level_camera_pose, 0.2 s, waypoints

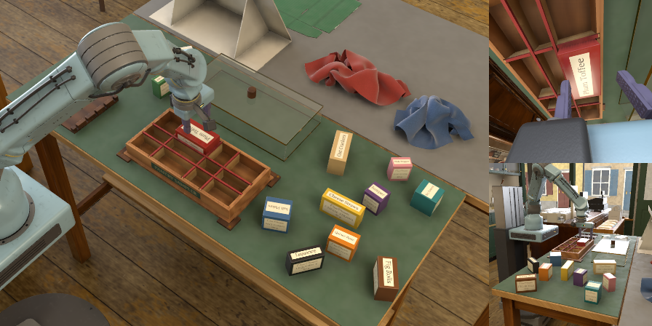R -106 1125 1061, 1 100 1, 63 -1 78, 63. Base. Camera 1219, 2 76 64, 100 -3 0
R474781515501600501563499578063 B500500500

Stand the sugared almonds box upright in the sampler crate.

R471780526501600501570499571070
